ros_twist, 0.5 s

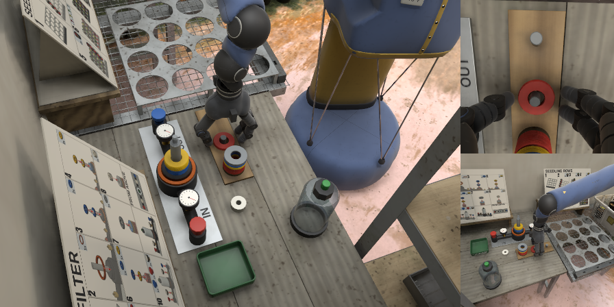R 552 -640 34, 0 0 -100, -25 97 0, 66, tips 0 -45 177, 15 43 178, -15 43 178. Base. Camera 1249 -737 981, -56 9 -82, 7 100 7

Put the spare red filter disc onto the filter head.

twist: {linear: {x: 0.001, y: -0.002, z: -0.003}, angular: {x: 0.00, y: 0.00, z: -0.03}}
gripper: {position: 0.044}
thumb: {thumb_x: 0.000, thumb_y: 0.025, thumb_z: 0.000}
index: {index_x: 0.000, index_y: -0.025, index_z: 0.000}
middle: {middle_x: 0.000, middle_y: -0.024, middle_z: 0.000}
cmd_vel: {linear: {x: 0.000, y: 0.000}, angular: {z: 0.000}}
